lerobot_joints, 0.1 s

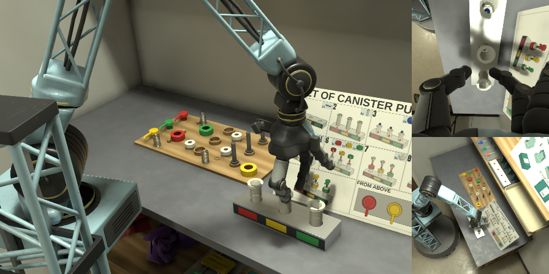R joints 64 19 5 125 -3 36 -37, 321 -439 975, -1 0 -100, 94 -33 -1, 35, tips 0 -30 176, 30 123 158, 0 28 178, -30 120 161. Torso joints 503. Camera -602 -660 1637, 80 37 -48, 37 -92 -10
{"j1.pos": 63.6, "j2.pos": 19.4, "j3.pos": 5.1, "j4.pos": 124.8, "j5.pos": -3.4, "j6.pos": 36.0, "j7.pos": -36.7, "grip.pos": 23, "thumb_x.pos": 0.0, "thumb_y.pos": -29.9, "thumb_z.pos": 175.7, "index_x.pos": 30.3, "index_y.pos": 123.3, "index_z.pos": 158.3, "middle_x.pos": 0.0, "middle_y.pos": 27.9, "middle_z.pos": 178.0, "ring_x.pos": -30.3, "ring_y.pos": 120.1, "ring_z.pos": 161.0, "t1.pos": 503.3}

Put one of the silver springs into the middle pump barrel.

{"j1.pos": 59.9, "j2.pos": 15.4, "j3.pos": 5.7, "j4.pos": 131.0, "j5.pos": -3.1, "j6.pos": 34.1, "j7.pos": -32.6, "grip.pos": 23, "thumb_x.pos": 0.0, "thumb_y.pos": -30.4, "thumb_z.pos": 175.6, "index_x.pos": 30.3, "index_y.pos": 125.6, "index_z.pos": 156.5, "middle_x.pos": 0.0, "middle_y.pos": 28.0, "middle_z.pos": 177.9, "ring_x.pos": -30.3, "ring_y.pos": 125.1, "ring_z.pos": 156.8, "t1.pos": 503.3}
